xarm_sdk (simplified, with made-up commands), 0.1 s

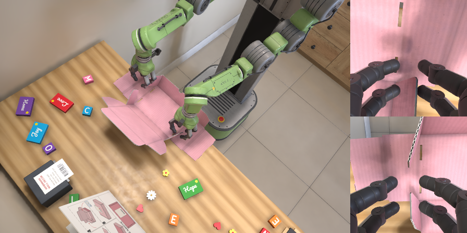R 647 -137 105, 0 0 -100, -2 100 0, 25, tips 19 -20 146, 18 21 147, -18 21 147, -18 -20 146. L 671 129 51, 10 1 -99, -13 99 0, 21, tips 19 18 146, 18 -19 146, -18 -18 146, -18 19 146. Base. Camera 1129 355 1140, -40 -24 -89, -70 70 13
right.set_servo_cartesian([647.4, -137.1, 104.8, 179.9, -0.1, -178.7])
right.set_gripper_position(172)
right.move_thumb(18.6, -20.5, 146.3)
right.move_index(18.4, 21.0, 146.8)
right.move_middle(-18.4, 20.9, 146.6)
right.move_ring(-18.4, -20.3, 146.3)
left.set_servo_cartesian([671.3, 129.5, 51.3, -180.0, 5.9, -172.6])
left.set_gripper_position(144)
left.move_thumb(18.5, 18.5, 146.5)
left.move_index(18.4, -18.9, 146.4)
left.move_middle(-18.4, -18.4, 146.4)
left.move_ring(-18.4, 18.9, 146.4)
base.move(0.0, 0.0, 0.0)

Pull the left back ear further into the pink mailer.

right.set_servo_cartesian([647.4, -137.1, 104.5, 179.8, -0.1, -178.7])
right.set_gripper_position(171)
right.move_thumb(18.5, -21.2, 146.5)
right.move_index(18.4, 21.0, 147.0)
right.move_middle(-18.4, 20.5, 146.3)
right.move_ring(-18.4, -20.7, 146.3)
left.set_servo_cartesian([671.3, 129.4, 51.3, -180.0, 5.9, -172.6])
left.set_gripper_position(79)
left.move_thumb(18.5, 13.2, 146.5)
left.move_index(18.4, -13.9, 146.4)
left.move_middle(-18.4, -14.3, 146.4)
left.move_ring(-18.4, 13.9, 146.4)
